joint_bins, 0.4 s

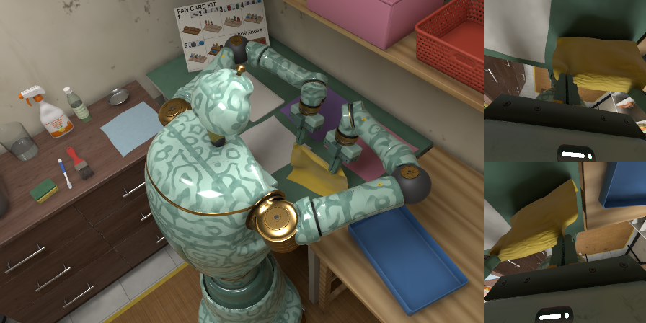R joints 107 29 -103 105 -98 103 -138, 394 -101 192, -33 1 -94, -4 -100 0, 3. L joints 108 22 -102 101 -95 100 -134, 393 57 197, -33 -2 -94, 4 -100 1, 2. Torso joints 303. Base. Camera -164 -615 1237, 27 56 -79, 80 -59 -14

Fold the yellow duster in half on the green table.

115 119 120 98 126 123 110 12 115 120 119 100 125 122 112 3 128 128 128 128
